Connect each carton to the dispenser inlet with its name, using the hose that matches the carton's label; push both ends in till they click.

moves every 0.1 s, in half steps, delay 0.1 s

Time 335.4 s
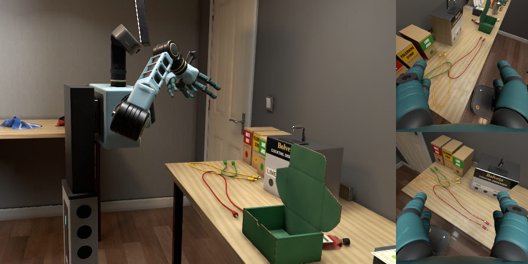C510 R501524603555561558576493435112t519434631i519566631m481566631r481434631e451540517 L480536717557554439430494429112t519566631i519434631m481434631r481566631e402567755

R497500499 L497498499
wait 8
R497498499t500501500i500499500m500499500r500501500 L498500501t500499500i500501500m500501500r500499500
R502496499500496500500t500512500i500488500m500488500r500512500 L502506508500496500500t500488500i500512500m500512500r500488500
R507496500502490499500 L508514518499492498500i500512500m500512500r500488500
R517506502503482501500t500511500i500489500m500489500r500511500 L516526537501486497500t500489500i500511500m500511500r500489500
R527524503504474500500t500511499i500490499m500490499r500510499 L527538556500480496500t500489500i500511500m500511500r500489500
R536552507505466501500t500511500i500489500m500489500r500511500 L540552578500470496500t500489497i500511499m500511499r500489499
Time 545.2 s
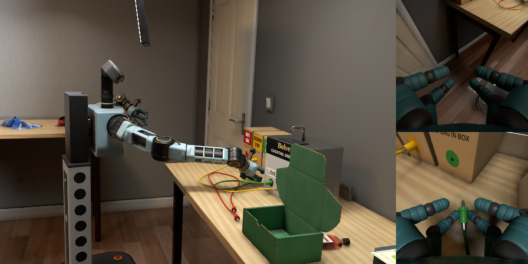C510 R569625676556554563575500434033t519475609i519525609m481516632r481489632e462589645 L414594837574557465458500409033t519525610i519475609m481479631r481521631e305592837

R494476510500506500500
R492468518498512501500
R495466531498522501500
R497466543498530501500
R501470555498538501500
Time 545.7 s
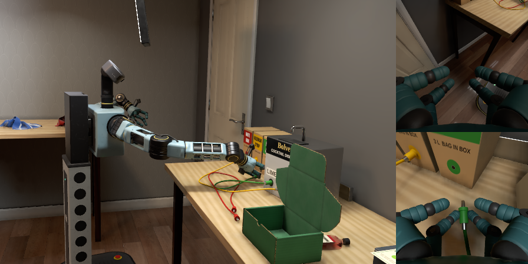C510 R569621679560555557569500428033t519475609i519525609m481516632r481489632e460587642 L414594836574557465458500409033t519525610i519475609m481479631r481521631e305592837

R503476561498544501500
R506480566500548500500
R509480564500548500500
R512482558500546500500
R515484547500542500500
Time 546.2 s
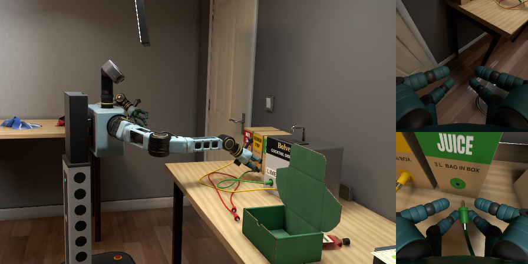C510 R571617691574557535543500410033t519475609i519525609m481517632r481490632e459584641 L414594837574557465458500409033t519525610i519475609m481479631r481521631e305592837

R516490532500534500500
R514492520500526500500
hold
R502496503
R500498500
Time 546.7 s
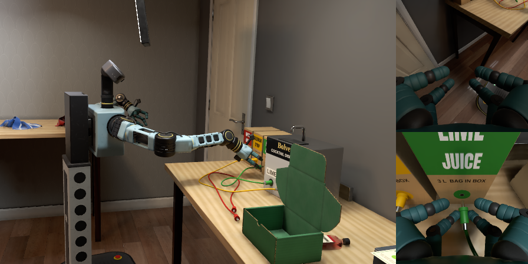C510 R574615697579558520525500403033t519475609i519525609m481517632r481490632e464585646 L415594837574557465458500409033t519525610i519475609m481479631r481521631e305592837

hold
hold
R506500506499510505500
R512500509498516513500
R516500512
R514498508500510507500
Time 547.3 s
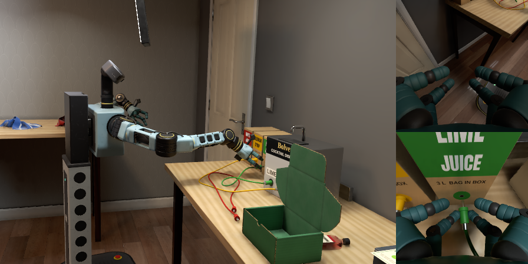C510 R575615697579560517521500402033t519475609i519525609m481517632r481490632e466586649 L414594836574557465458500409033t519525610i519475609m481479631r481521631e305592837

R509498504
R507498500
R507498500
R508498502
hold
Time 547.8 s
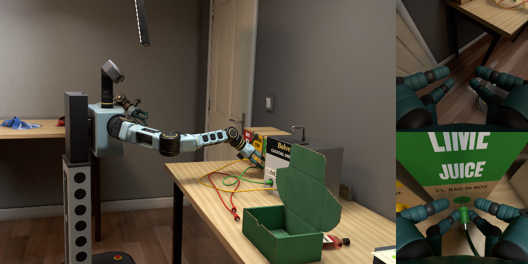C510 R577615698577562513517500401033t519475609i519525609m481517632r481490632e469586653 L414594837574557465458500409033t519525610i519475609m481479631r481521631e305592837

hold
hold
R502498499500498500500
R503498501499496498500
R505498501500494496500
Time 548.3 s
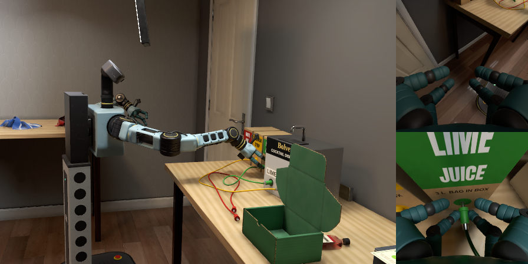C510 R578615699577562513517500401033t519475609i519525609m481517632r481490632e469586654 L414594837574557465458500409033t519525610i519475609m481479631r481521631e305592837

R505498501500492493500
R505500501501490490500
R505500501503490489500
R505500501504494491500
hold
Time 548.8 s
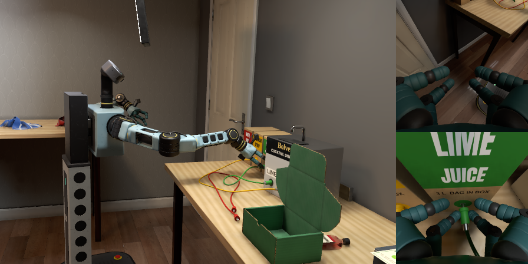C510 R579615699579559518522499403033t519475609i519525609m481518632r481491631e469586653 L414594837574557465458500409033t519525610i519475609m481479631r481521631e305592838

hold
hold
hold
hold
hold
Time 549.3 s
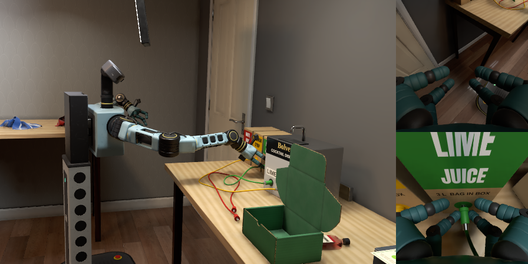C510 R580615699580557519523500403033t519475609i519525609m481518632r481491631e468587652 L414594837574557465458500409033t519525610i519475609m481479631r481521631e305592837

R499498503
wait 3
R500500504490498490500
R500500507480498481500
R498502508473496474500
R499502510472496472500
R508500509481496479500
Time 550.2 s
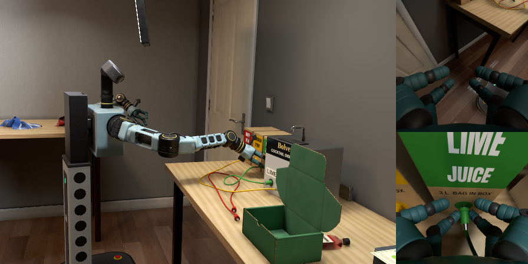C510 R579615699583554516524492403033t519475609i519525609m481518632r481491631e468587652 L414594837574557465458500409033t519525610i519475609m481479631r481521631e305592837

R515500510
R517498506
R515498505m500493497r500499500
R510498506499498498500m500490496r500498501
Rm500486495
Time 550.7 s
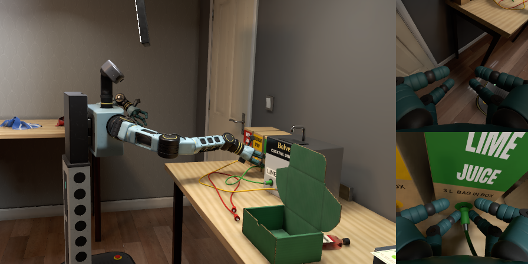C510 R580615700588546512524480405033t519475609i519525609m481518632r481491631e468588652 L414594836574557465458500409033t519525610i519475609m481479631r481521631e305592837

R505500504m500484494
Rm500484495r500504500
Rr500507498
hold
hold
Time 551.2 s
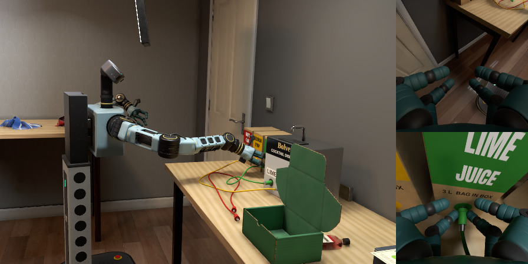C510 R581615700588546512524479405033t519475609i519525609m481514631r481487632e468588653 L414594836574557465458500409033t519525610i519475609m481479631r481521631e305592838

hold
hold
hold
hold
Rm500496500r500503498
Rm500492500r500504497
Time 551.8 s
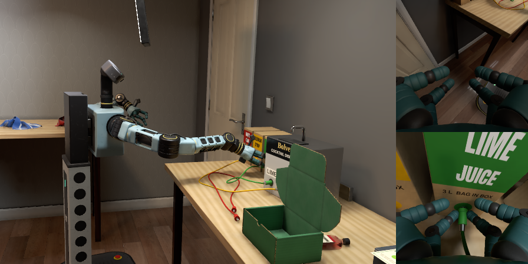C510 R581615700588546512524479405033t519475609i519525609m481514631r481487632e468588653 L414594836574557465458500409033t519525610i519475609m481479631r481521631e305592837

Rm500490499r500506496
Rm500488499r500507496
Rm500486497r500508497
Rr500509498
hold
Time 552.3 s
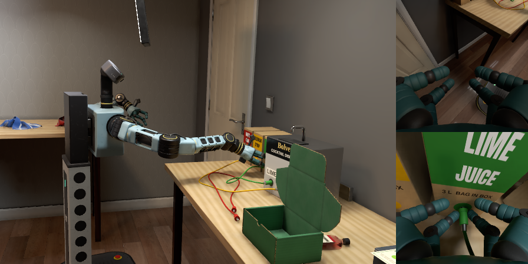C510 R581615700588546512524479405033t519475609i519525609m481516634r481488631e468588653 L414593836574557465458500409033t519525610i519475609m481479631r481521631e305592837

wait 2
R512502509
R519502510
R520502511r500501500
hold
Rr500503499
Rr500507498
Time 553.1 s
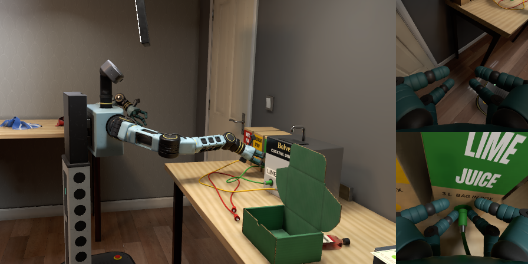C510 R582615700588547511524479405033t519475609i519525609m481516634r481486632e469588654 L414593836575557465458500409033t519525610i519475609m481479631r481521631e305592837

Rr500511496
Rr500515495
Rm500493496r500515495
Rr500517494
Rm500490495r500517493
Rr500517493
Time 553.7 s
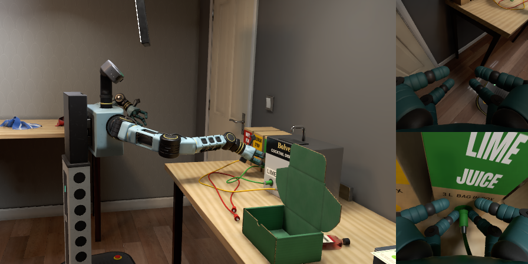C510 R582615701588547511523479405033t519475609i519525609m481518632r481488631e469589654 L414593836575557465458500409033t519525610i519475609m481479631r481521631e305592837

Rr500517493
hold
Rr500516493
R512500505
hold
Rr500515494
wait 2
R516500500512498500500
R520500495523498503500r500514495
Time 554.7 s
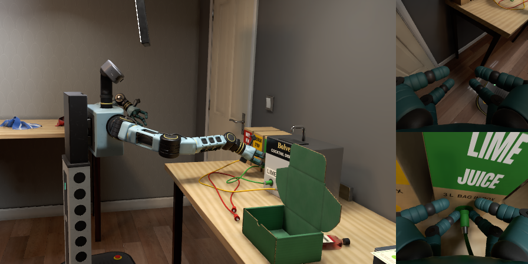C510 R582615701588547512524479405033t519475609i519525609m481519632r481489631e469589654 L414593836575557465458500409033t519525610i519475609m481479631r481521631e305592837

R522500494533498504500
R522500494536498507500m500488496
R521500497538500506500m500488496r500513496
R521502497538500506500m500488496r500511496
R520502498538500506500m500488496r500508497
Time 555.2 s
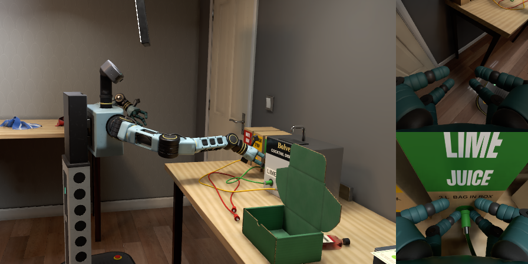C510 R583615699585548521525499403033t519475609i519525609m481521632r481491630e469588653 L414593836575557465458500409033t519525610i519475609m481479631r481521631e305592837

R521502500536500507500r500504499
R521502500536500507500m500488496r500501501
R519502501536500507500m500488496r500497502
R520502502528502505500r500492504
Rm500489496r500488504
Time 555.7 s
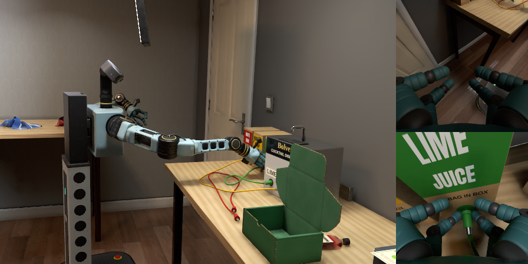C510 R584615698582546533524524406033t519475609i519525609m481523631r481493629e468589652 L414593836575557465458500409033t519525610i519475609m481479631r481521631e305592837

hold
hold
Rr500496502
Rr500493504
R510500506m500490496
R497500499
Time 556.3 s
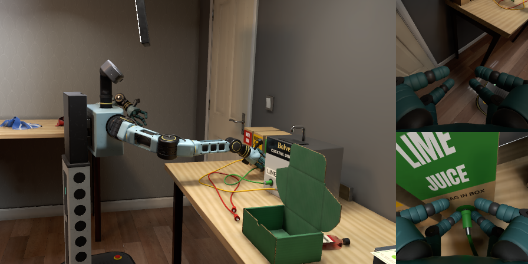C510 R584615698582545536524530408033t519476609i519525609m481523630r481492629e468589652 L414593836575557465458500409033t519525610i519475609m481479631r481521631e305592837

R492500498
R491500501502500499500r500492504
R494500501r500492504
Rm500492496r500492503
Rr500494502
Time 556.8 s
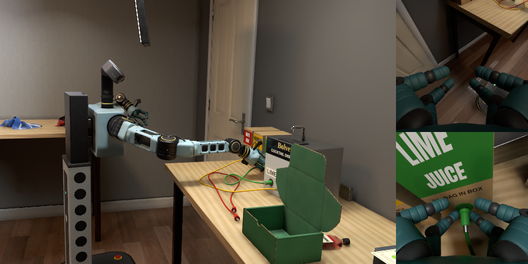C510 R583616697582545536524531408033t519475609i519525609m481519629r481487632e467589650 L415594836574557465458500409033t519525610i519475609m481479631r481521631e305592837

Rm500492496r500497500
Rr500499499
Rm500505500r500492500
Rm500510500r500487500
Rm500512500r500486501
